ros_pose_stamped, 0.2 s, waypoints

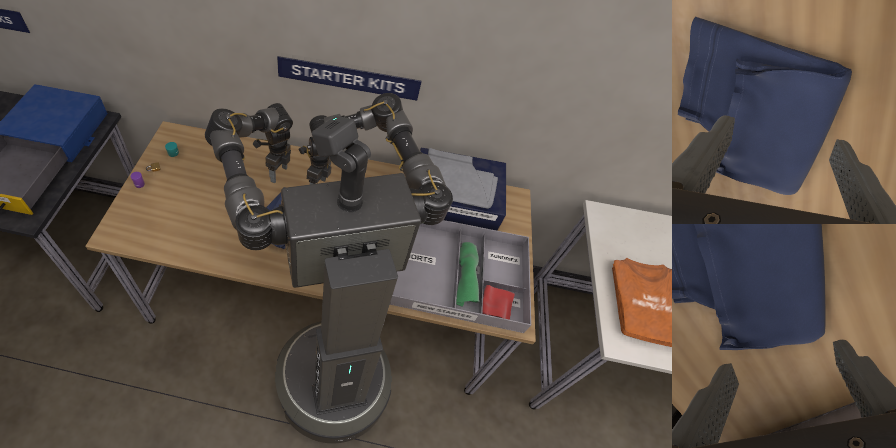R 475 3 232, -4 3 -100, 78 -63 -5, 76. L 562 145 232, -4 3 -100, 77 -63 -5, 76. Base. Camera -725 246 1681, 56 -15 -81, -20 -98 5
right_pose: {position: {x: 0.4745, y: 0.0028, z: 0.2318}, orientation: {x: -0.903, y: -0.430, z: 0.011, w: 0.022}}
right_gripper: {position: 0.0758}
left_pose: {position: {x: 0.5617, y: 0.1446, z: 0.2324}, orientation: {x: -0.903, y: -0.428, z: 0.014, w: 0.021}}
left_gripper: {position: 0.0760}
base: {forward: 0.0000, left: 0.0000, turn_left: 0.000}

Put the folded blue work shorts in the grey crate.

right_pose: {position: {x: 0.4738, y: 0.0033, z: 0.2321}, orientation: {x: -0.903, y: -0.430, z: 0.010, w: 0.022}}
left_pose: {position: {x: 0.5611, y: 0.1456, z: 0.2331}, orientation: {x: -0.903, y: -0.428, z: 0.013, w: 0.020}}
base: {forward: 0.0039, left: -0.0001, turn_left: -0.049}
